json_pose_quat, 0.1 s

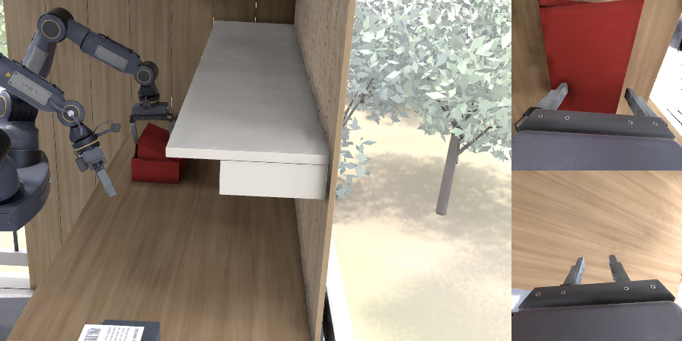R 415 -388 122, 43 -23 -87, 18 -93 33, 46. L 518 78 100, 10 -1 -100, -98 15 -10, 110. Base. Camera 572 -1973 836, 13 92 -38, 99 -12 5
{"right": {"position": [0.415, -0.388, 0.122], "rotation": [0.146, 0.960, 0.126, 0.204], "gripper": 0.046}, "left": {"position": [0.518, 0.078, 0.100], "rotation": [0.034, -0.650, 0.759, -0.033], "gripper": 0.110}, "base": [0.000, 0.000, 0.000]}

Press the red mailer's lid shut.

{"right": {"position": [0.413, -0.439, 0.121], "rotation": [0.164, 0.964, 0.159, 0.136]}, "left": {"position": [0.505, 0.080, 0.129], "rotation": [0.030, -0.650, 0.759, -0.028]}}
